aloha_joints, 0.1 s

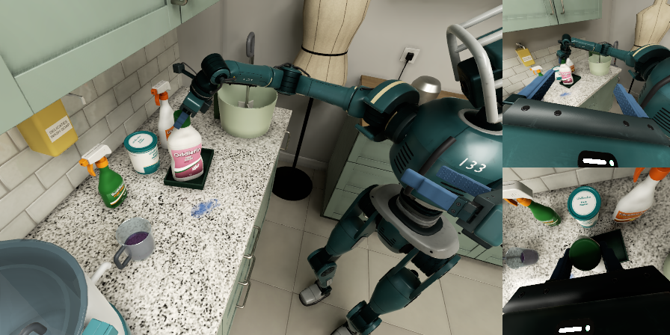R joints 82 63 -62 78 -122 88 47, 573 -515 249, 43 -32 -85, -61 -79 -1, 49. L joints 59 29 -8 121 -70 78 -23, 344 76 457, 2 -99 -15, -95 3 -30, 110. Torso joints 469. Camera 757 191 744, -39 -60 -69, -87 48 8
[1.026, 0.507, -0.140, 2.109, -1.217, 1.364, -0.409, 1.00, 1.435, 1.092, -1.078, 1.359, -2.133, 1.541, 0.819, 0.44, 0.469]

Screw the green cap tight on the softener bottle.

[1.026, 0.507, -0.140, 2.109, -1.217, 1.364, -0.409, 1.00, 1.413, 1.043, -1.104, 1.300, -2.178, 1.579, 0.973, 0.36, 0.468]
